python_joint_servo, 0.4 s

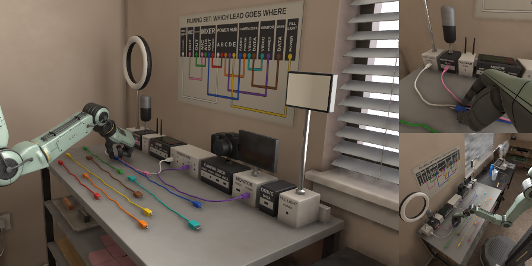R joints -29 3 110 10 -69 34, 524 335 824, -8 52 -85, 99 10 -4, 5, tips 20 38 148, 21 74 150, 8 52 89, -13 48 79. Torso joints 604. Base. Camera 209 -1006 1217, 44 87 -22, 89 -45 3
arm.servo_j([-0.502, 0.059, 1.914, 0.171, -1.198, 0.602])
arm.gripper.move(0.005)
arm.move_thumb(0.020, 0.038, 0.148)
arm.move_index(0.021, 0.074, 0.150)
arm.move_middle(0.008, 0.052, 0.089)
arm.move_ring(-0.013, 0.048, 0.079)
torso.move(0.604)
base.move(0.000, 0.000, 0.000)

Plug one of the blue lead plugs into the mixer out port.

arm.servo_j([-0.502, 0.053, 1.899, 0.171, -1.175, 0.599])
arm.gripper.move(0.006)
arm.move_thumb(0.019, 0.039, 0.148)
